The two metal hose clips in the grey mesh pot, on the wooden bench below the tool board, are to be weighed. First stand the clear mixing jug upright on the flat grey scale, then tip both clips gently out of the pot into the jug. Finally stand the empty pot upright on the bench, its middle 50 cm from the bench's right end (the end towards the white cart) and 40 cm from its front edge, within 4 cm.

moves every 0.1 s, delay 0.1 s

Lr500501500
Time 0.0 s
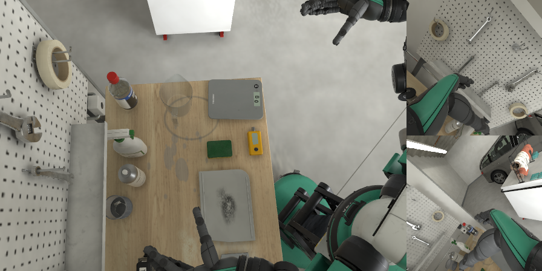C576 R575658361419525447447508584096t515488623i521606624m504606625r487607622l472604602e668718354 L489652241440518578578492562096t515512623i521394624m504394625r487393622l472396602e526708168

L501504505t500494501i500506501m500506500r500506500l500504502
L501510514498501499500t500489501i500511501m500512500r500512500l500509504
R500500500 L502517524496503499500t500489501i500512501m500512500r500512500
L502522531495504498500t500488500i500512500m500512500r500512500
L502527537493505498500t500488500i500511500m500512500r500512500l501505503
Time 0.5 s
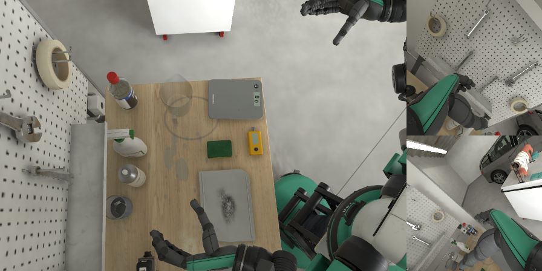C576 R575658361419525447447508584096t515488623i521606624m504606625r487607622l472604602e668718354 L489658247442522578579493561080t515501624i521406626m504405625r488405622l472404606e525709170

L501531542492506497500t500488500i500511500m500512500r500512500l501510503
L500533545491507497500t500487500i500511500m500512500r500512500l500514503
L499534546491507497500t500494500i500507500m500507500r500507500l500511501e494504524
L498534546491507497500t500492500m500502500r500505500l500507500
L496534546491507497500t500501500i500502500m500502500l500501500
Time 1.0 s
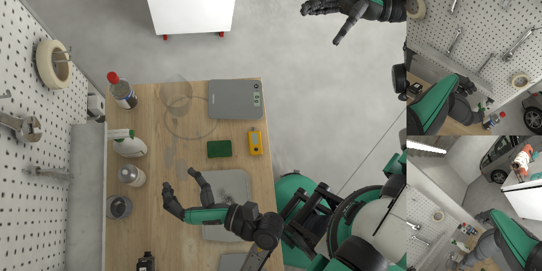C576 R575658361419525447447508584096t515488623i521606624m504606625r487607622l472604602e668718354 L490675270452536580585497552048t515485624i521422626m504422625r488422622l472419609e521712181

L495534546491507496500t500497500i500504500m500504500r500503500l500504500
L494534545491506497500t500495499i500505499m500503499l500503500
L493534545492506497500t501481496i500510498m500505498
L491534545492507497500t500499500i500501500m500501500e499505525
L490534544491507497500t500493499i500504500m500503500
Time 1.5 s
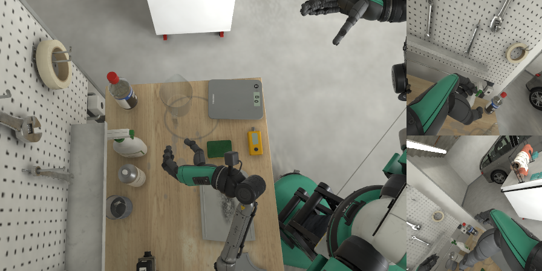C576 R575658361419525447447508584096t515488623i521606624m504606625r487607622l472604602e668718354 L487693294464551578591499542030t516473623i521430624m504426624r488425622l473423609e519716196

L488534544491507497500t499509502i500495501m500499501
L487534544492506497500
L486534544494505498500
L485534543496503499500
L484535542e508506531
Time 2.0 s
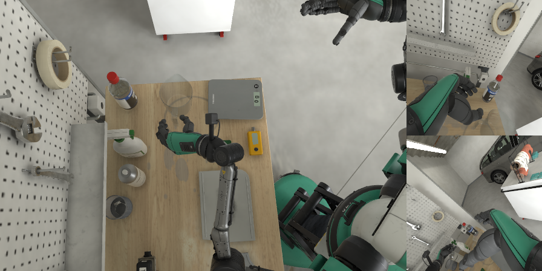C576 R575658361419525447447508584096t515488623i521606624m504606625r487607622l472604602e668718354 L481712316475564573595500532040t515480624i521426625m504426625r488425622l473423609e520719211

L484533540e510505531
L484531537e511505531
L485528533e512504529
L485525529
L487519524
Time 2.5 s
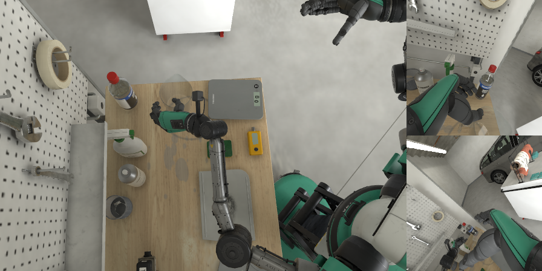C576 R575658361419525447447508584096t515488623i521606624m504606625r487607622l472604602e668718354 L473729336476565572595500531040t515481624i521426625m504426625r488425622l473423609e526722228

L489517520
L491513515
L493509511
L496505506
L498501503
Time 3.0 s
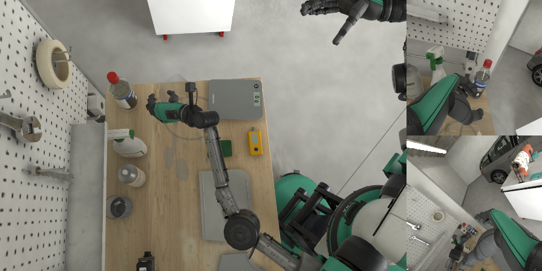C576 R575658361419525447447508584096t515488623i521606624m504606625r487607622l472604602e668718354 L468736345476564573595500531040t515481624i521426625m504426625r488425622l473423609e532722238

hold
hold
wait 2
L498508499t500496500i500503500m500503500r500503500l500503500
L496516499500500499500t501495499i500502500m500501500r500504500l500504500
L494523499t501487497i500506499m500503499
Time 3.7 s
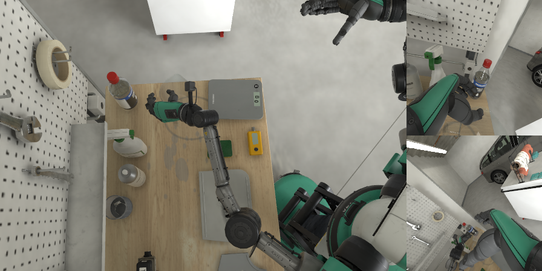C576 R575658361419525447447508584096t515488623i521606624m504606625r487607622l472604602e668718354 L468737345476564573595500531039t515480624i521426625m504426625r488425622l473423609e532722240

L494523501t500499500i500501500m500500501
L495523502t500494499i500504499m500502500
L497520504t499505502i500499501m500501501
L498516504t500504501m500501500
L499514504
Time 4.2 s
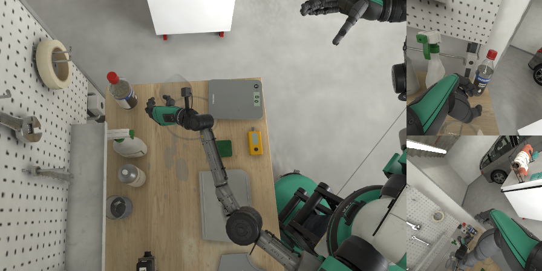C576 R575658361419525447447508584096t515488623i521606624m504606625r487607622l472604602e668718354 L465749346476564573595500531028t515472623i521431625m504429625r488429622l472427609e534727241

L499511503
L500508503
hold
hold
hold
